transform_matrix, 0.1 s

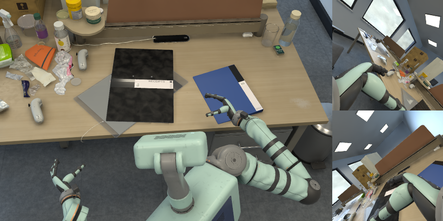R 300 -441 206, 80 59 -6, 59 -80 -3, 81, tips 13 -10 103, 18 89 104, 3 90 105. L 513 87 208, 42 -90 -11, -89 -43 15, 81, tips 13 10 103, 18 -89 104, 3 -89 105. Camera -83 363 1307, 36 -49 -80, -78 -63 4
right matrix: 0.067 0.594 0.802 0.300 0.018 -0.804 0.594 -0.441 0.998 -0.025 -0.065 0.206; gripper: 0.081; thumb: 0.013 -0.010 0.103; index: 0.018 0.089 0.104; middle: 0.003 0.090 0.105
left matrix: 0.185 -0.888 0.421 0.513 -0.036 -0.435 -0.900 0.087 0.982 0.151 -0.113 0.208; gripper: 0.081; thumb: 0.013 0.010 0.103; index: 0.018 -0.089 0.104; middle: 0.003 -0.089 0.105

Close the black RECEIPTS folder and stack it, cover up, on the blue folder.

right matrix: 0.062 0.594 0.802 0.299 0.017 -0.804 0.594 -0.442 0.998 -0.023 -0.060 0.196
left matrix: 0.205 -0.885 0.419 0.517 -0.034 -0.434 -0.900 0.087 0.978 0.170 -0.119 0.185
